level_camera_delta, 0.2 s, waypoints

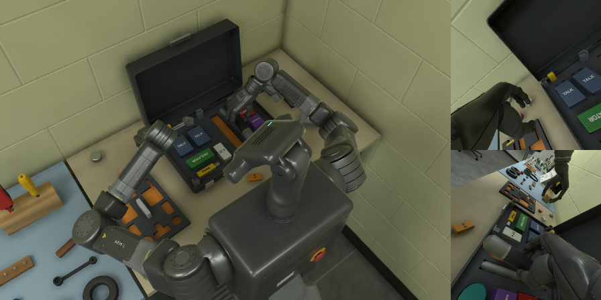R 52 1166 932, 1 100 -1, -89 1 -45, 27, tips 15 25 124, 24 67 126, 6 67 125, -10 42 56, -22 42 51. L -227 1116 777, 0 100 0, 59 0 -81, 34, tips 15 -22 124, 24 -71 125, 6 -71 125, -10 -40 66, -21 -39 59. Base. Camera 1268, 0 82 57, 100 0 0

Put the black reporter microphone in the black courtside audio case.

R464525510501484501486t502524493i499488496m499490497r500499501l501499500 L501500499500500500501t500501500i499500500m500501500r500500499l500500500 B500500500
